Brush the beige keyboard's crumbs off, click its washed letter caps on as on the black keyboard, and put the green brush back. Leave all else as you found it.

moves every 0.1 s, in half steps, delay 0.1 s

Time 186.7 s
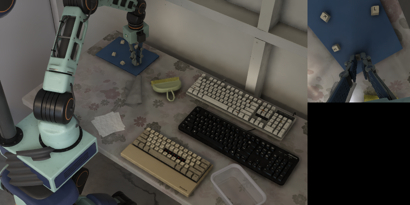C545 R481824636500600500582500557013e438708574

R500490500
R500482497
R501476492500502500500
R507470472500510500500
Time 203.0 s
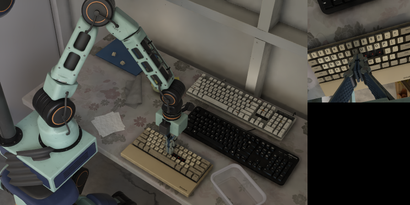C545 R514821508500600500580500440000e459686530

R500510500
R498502501
R496488511500496500500
R491472524500492500517
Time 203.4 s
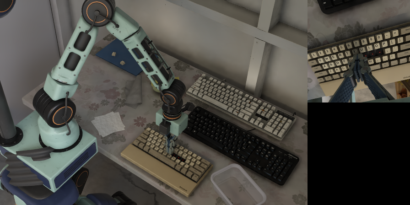C545 R514821508500600500580500440000e459686530

R480464550500484500500
R471468574500474500500
R462480596500468500500
R457488610501462502500
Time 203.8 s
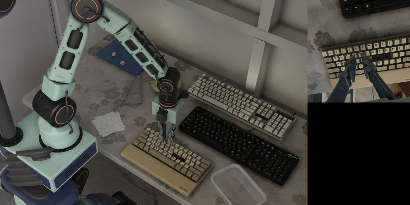C545 R510814519500600500587500450023e449682530

R454496619501460502500e458496521
R453498620500460500500e465500526
R452500619500460500500
R453500620501458502500
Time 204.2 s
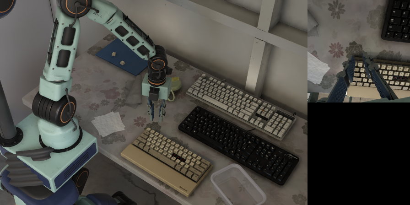C545 R500813544500600499597499477023e440680533

R454502619501460502500
R454500619501460502500
R454500619503460500500
R455500616503460500500
